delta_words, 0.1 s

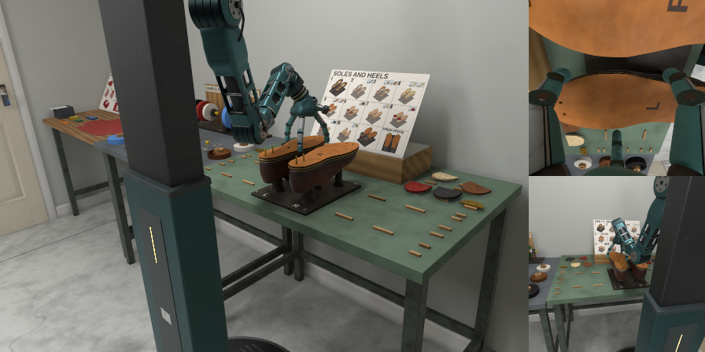R 118 395 1362, -1 100 -1, -97 -1 -25, 146, tips 0 -81 153, 70 41 153, -70 40 152. Base. Camera 553, -2 35 94, 100 6 0

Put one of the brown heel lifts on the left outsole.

R left 10 up 14 away 20 ccw 2 close 21t500511500i490494500m511494500 B500500500
